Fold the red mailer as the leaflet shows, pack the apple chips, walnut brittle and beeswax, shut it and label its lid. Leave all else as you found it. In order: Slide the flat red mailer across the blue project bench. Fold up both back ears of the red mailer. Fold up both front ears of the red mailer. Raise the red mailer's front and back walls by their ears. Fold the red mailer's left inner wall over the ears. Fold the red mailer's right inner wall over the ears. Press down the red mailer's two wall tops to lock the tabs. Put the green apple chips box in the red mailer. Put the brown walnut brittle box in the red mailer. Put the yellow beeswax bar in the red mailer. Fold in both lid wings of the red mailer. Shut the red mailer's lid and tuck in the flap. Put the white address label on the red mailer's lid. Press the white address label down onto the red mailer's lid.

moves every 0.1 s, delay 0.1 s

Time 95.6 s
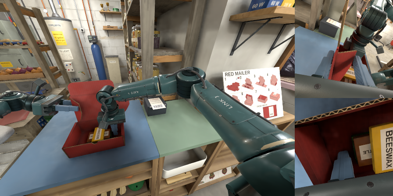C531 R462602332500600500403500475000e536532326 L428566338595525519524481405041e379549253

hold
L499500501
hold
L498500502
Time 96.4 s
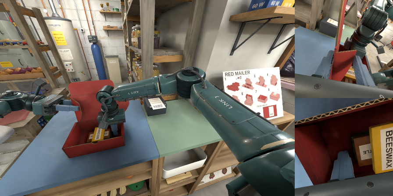C531 R463602332500600500403500475000e536532326 L427566339595525519525481405041e379549253

L500501498507502502500
L500501498508502502500
R500503500 L500501498508502502500
R500485498500500502500 L501500498508502502500
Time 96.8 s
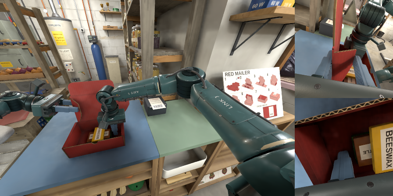C531 R463602332500600500403500475000e536532326 L427566338595526519522491403041e379549252

R500464497501500505500 L501500498507502501500
R503454498503500507500 L501500498505501501500
R509458500503500508500
R519467505503501510500 L500500500500500500500
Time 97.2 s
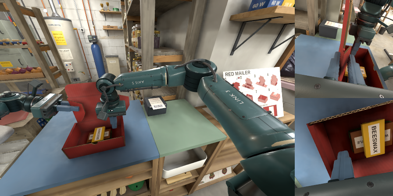C531 R464588331492600503403493475000e541526325 L428566337595526520520500402012e378550251

R528475509503502513500
R536481512503502515500e562498496
R539484515503502515500
R535486519503502516500
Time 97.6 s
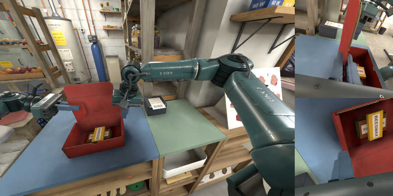C531 R479576337469595509407472477000e571523323 L428566337595526520520500402006e378550251

R527485524504502516500
R514484531504503516500
R501483537503503516500
R490484535503503514500
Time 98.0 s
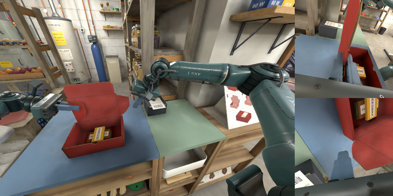C531 R486569350447583516416450478000e587529319 L428566337595526519520500402006e378550251

R483486526502503512500
R474489509500502509500e488498505
R472491495500501506500
R484495485500501503500
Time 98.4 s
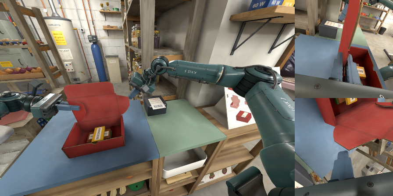C531 R477564355437575518423440480000e584530321 L428566337595526519520500402006e378550251

R500499479
R505501478
R502501478
R497501477 L499500500502499500500
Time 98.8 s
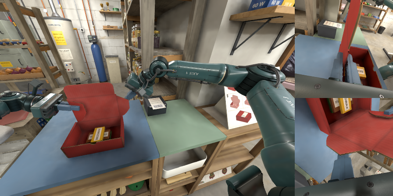C531 R476563347435574519424438481000e585529320 L428566336595526518518500402006e379550252

R492502475 L499500498504498501500
R488504475 L500501496508497502500
R486506477 L501501494512497503500
R489508480 L502502492515497504500
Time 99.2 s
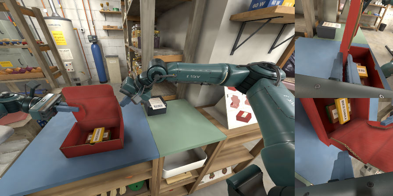C531 R472564336436574519424439481000e582527321 L428566334595526520517512402006e377551248

R493509484 L503503490517497505500
R498510487e499499500 L503505489518497505500
R501511489e501499499 L503506489519498505500
R502511490 L503507490519499506500
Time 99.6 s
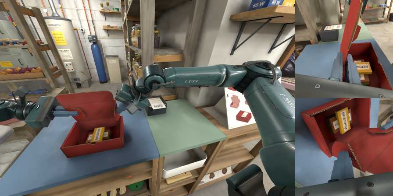C531 R471568331436574519424439481000e581526321 L429567329593525528518535408006e374552241

R502511491 L504508490519499506500
R502512492 L504509489519499506500
R502513492 L503510489519499506500
R502513493 L503511490518500506500e497504483
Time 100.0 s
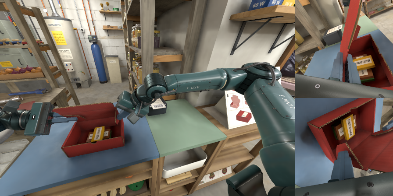C531 R472573327436574519424439480000e582528321 L431570325591523535515561422006e371556232

R502513495 L503511492517500505500
R501508497 L502507495511500504500
hold
L501502499
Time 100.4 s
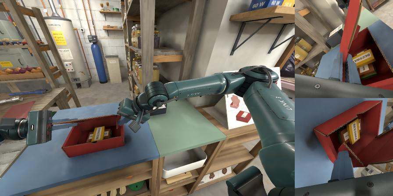C531 R472578325436574519424439480000e583530321 L431574322589520540512576436006e370558226

hold
R502497499500500499500
R512485496502500493500
R520470493504501486500 L501501500
R513461491504501483500
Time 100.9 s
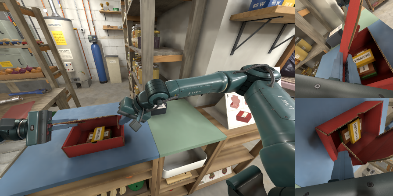C531 R476573324441578520419445479000e583524320 L431574321589520540511576436006e370558226

R500458490504500483500
R488462489504500483500e459459494
R478470488504500484500e450462493
R467482489503500486500e442471493
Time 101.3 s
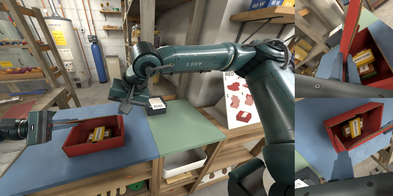C531 R476557320460588525409465478000e572511318 L432574322589520540511576436006e370558226

R459493489503500488500
R454499489503500488500
R453501489503500489500
R455503488502500490500
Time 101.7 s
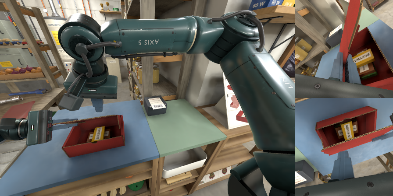C531 R459552315479593530404486477000e544501314 L432574322589520540511576436006e370558226

R461505487502500491500
R477512485502500495500
R493518484501500498500
R501522487 L500501500
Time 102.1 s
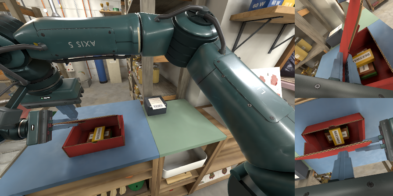C531 R443555309492594533403500477000e521502307 L432574322589520540511576436006e370558226

R502525489 L500501500500500500500
R501528495e498505503
R500528501
R499525507 L500499501500499499500
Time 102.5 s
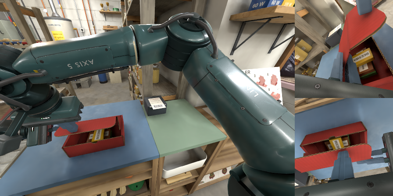C531 R443565305492594533403500477000e519504307 L432574321589521540510577437006e370558226

R498522510 L500500500501499499500
R497519512 L500500499502500500500
R497517514 L501501498502501500500
R497514513 L501502497504501500500
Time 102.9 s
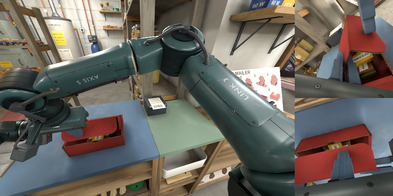C531 R442575309492594533403500476000e518509310 L432575321589520541510579440006e370559225

R498512511 L501504496507501501500
R499511505 L502508494512501503500
R501511498 L502512493516501504500
R503510493 L502514493518501504500
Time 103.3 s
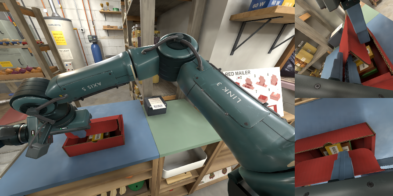C531 R441580311492594532403500476000e517511310 L432577320588518544508585449006e370561223

R504507490 L502513494516501504500
R506496490 L501509496510501503500
R509483493 L501504497
R512475503
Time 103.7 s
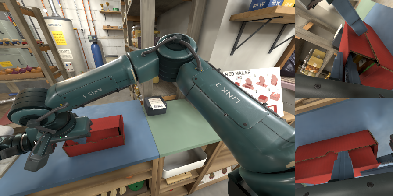C531 R444580306492594533403500476000e518509310 L432581318588512547503595469006e371565219

R512474515
R508486523
R504500524
R501511517
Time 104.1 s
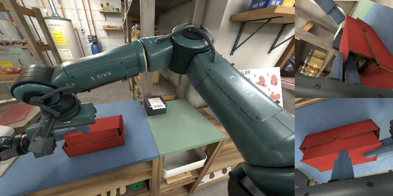C531 R448572312492594533403500476000e524507312 L432581318588512547503595469006e371565219

R500515508
R500510502
hold
R500502500
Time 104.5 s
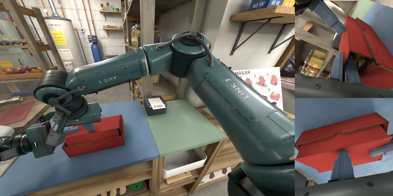C531 R448576316492594533403500476000e525510314 L433582318588512547503595470006e371565219

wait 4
L501500500
hold
hold
L500499499499500499516
L498497499
L496496499
L493496498
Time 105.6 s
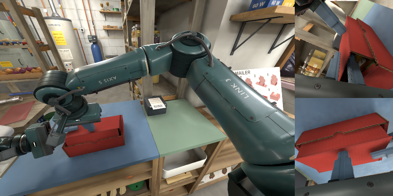C531 R448576316492594533403500476000e525510314 L432581318588512546503595469020e371565219

L484496493
R500502500 L475494488
L471494485500500501500
R500503500 L471495485501501502500
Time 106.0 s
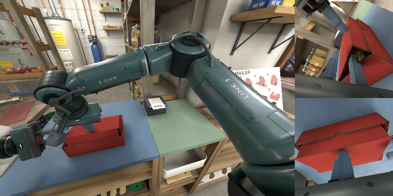C531 R448577316492594533403500476000e525510314 L424579314588512547503595469022e370563215

R500508499 L476496488502501505500
R501515497 L483496492502501508500
R501517497 L490496496503501512500
R501516497 L495497499505501516500
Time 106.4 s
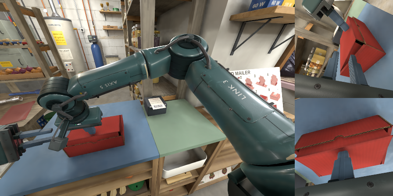C531 R448581316492594533403500476000e524511314 L415577309587519546493596472022e369559210

R500514498e497502499 L498497500505502517500
R500511499 L498497501505502517500
R500506499 L498497501505501517500
R501500499 L498496501505501517500
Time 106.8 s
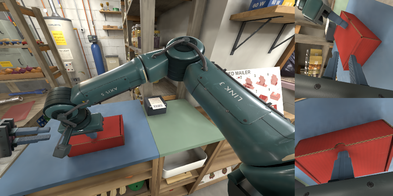C531 R448586315492594533403500476000e523512314 L413575309580538546468593480022e369555209

R506487497 L498496500505502517500
R512474496501500500500 L497497500505502517500
R523470497504500501500 L498496501506501517500
R533472498507500502500 L497496501505501517500
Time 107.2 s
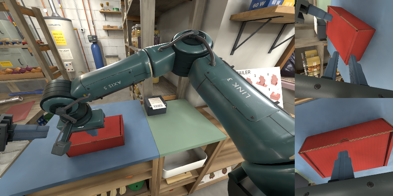C531 R454577314491593535403500476000e529507314 L412573310568555549442581489022e369552209

R540474498508500502500 L497496501505502517500
R540477498508500502500 L497496501505502517500
R526486499506500501500 L497496501505501517500e499491500
L497496501505501517500e500493502
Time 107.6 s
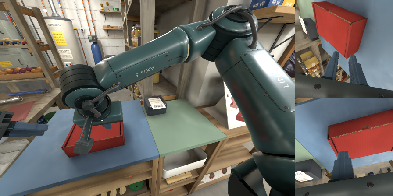C531 R469568313488588545403499476000e542500313 L411572310555566551425566496022e368550209

L496496502505501517500e500497503
L497496501505502517500e500497504
L497494501505502517500e499495502
L496495501505501516500
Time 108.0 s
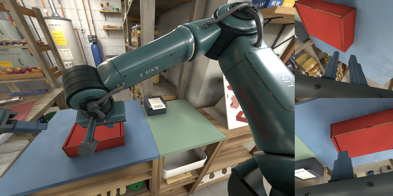C531 R469568313489588546403500476000e544499312 L409570311537574556410544502022e368548210

L498497501503501509500
hold
L500500500500500500500
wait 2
B496504496
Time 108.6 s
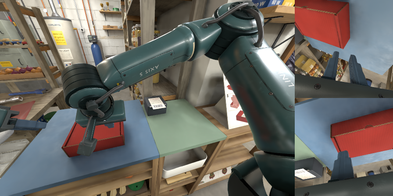C531 R469568313489588546403500476000e544499312 L408568311529576558406533505022e368547211

B488511489
L499500499 B480518481
B474524474
B469529469
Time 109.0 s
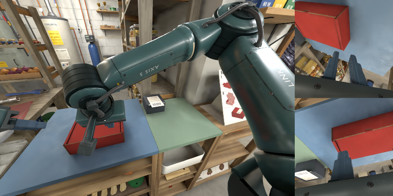C531 R469568313489588546403500476000e544499310 L408568311529576558406533505022e367547210

B466532465
B465534464
B466533465
B468530468
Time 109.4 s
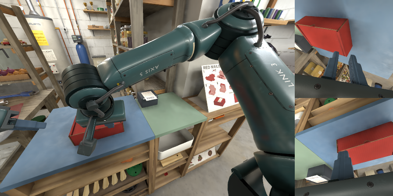C531 R469568313489588546403500476000e544499312 L408568311529576558406533505022e368547211

B473526472
B479521477
B485514485
B493506493
